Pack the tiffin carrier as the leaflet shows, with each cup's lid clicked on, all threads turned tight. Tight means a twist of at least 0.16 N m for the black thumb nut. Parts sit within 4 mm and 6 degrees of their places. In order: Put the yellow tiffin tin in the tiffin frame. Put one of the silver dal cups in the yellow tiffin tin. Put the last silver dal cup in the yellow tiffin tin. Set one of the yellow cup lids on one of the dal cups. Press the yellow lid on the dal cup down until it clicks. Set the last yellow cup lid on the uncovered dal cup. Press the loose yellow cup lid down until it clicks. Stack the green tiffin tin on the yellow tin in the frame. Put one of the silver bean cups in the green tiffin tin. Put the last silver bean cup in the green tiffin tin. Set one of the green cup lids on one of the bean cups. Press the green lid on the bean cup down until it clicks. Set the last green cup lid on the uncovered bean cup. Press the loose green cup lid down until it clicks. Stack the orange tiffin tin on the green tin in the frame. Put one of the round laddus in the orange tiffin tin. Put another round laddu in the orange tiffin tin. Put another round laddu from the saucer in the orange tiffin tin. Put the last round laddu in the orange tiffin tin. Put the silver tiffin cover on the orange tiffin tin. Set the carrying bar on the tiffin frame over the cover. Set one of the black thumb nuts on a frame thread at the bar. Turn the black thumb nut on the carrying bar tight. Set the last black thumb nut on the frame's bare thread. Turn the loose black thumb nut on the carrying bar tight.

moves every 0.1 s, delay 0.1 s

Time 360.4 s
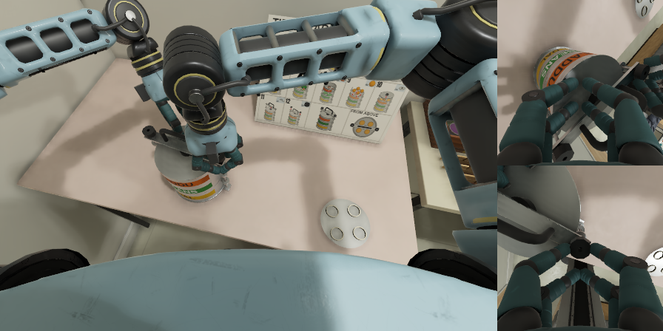C563 R481592298500600500599500515021t519482631i519519631m481506627r481494627e557534304 L459597323532585458551448432004t519510631i519490631m481490631r481510631e393543288 E500563

Rt500506498i500489496m500496498r500504498
R501499499500499500500t500501500i500501500m500499500r500499500
R503499500500487500500t500498500i500502500m500502500r500498500
R506499501500467500500t500496500i500504500m500504500r500496500
R509500502500449500500t500494500i500505500m500511502r500490502
R510500504500438500500t500494500m500513503r500488503 Lm500487505
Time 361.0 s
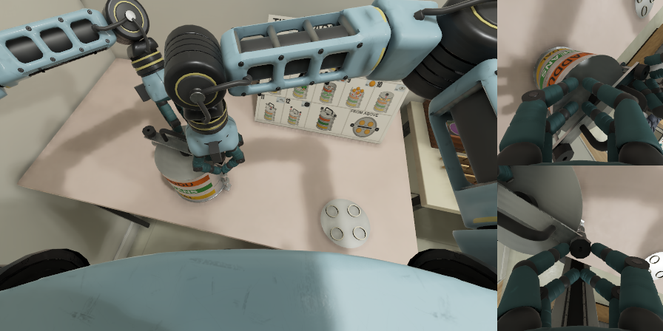C563 R482592298500600500594500534028t519478631i519522631m481509627r481491627e558535304 L459597323532585459551448432004t519510631i519490631m481490631r481510631e393543288 E500563

R510500507500433500500t500498500i500502500m500512503r500488503
R508500508500431500500m500509502r500491502
R506500510500431500500 Lm500487504
R504500510500431500500m500504501r500497501
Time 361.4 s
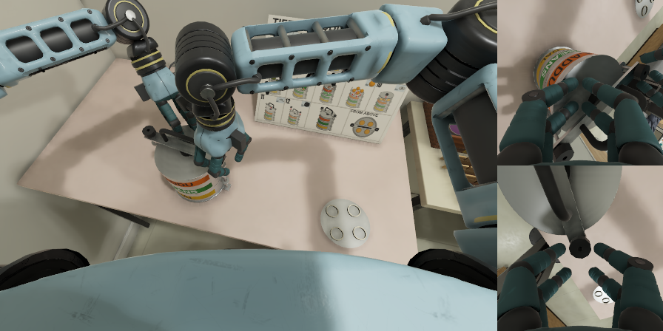C563 R485592301501600500546500589034t519475631i519525631m481522630r481478630e561537304 L459597324532585458551448432004t519510631i519490631m481490632r481510631e393542288 E500563

R501500511500430500500t500505500i500494500m500496501r500503501
R499500510500430500500m500496500
R498500508500441500500t500505500i500494500m500495500r500505500
R498499505500461500500t500505500i500494500m500495500r500505500 Lm500486503
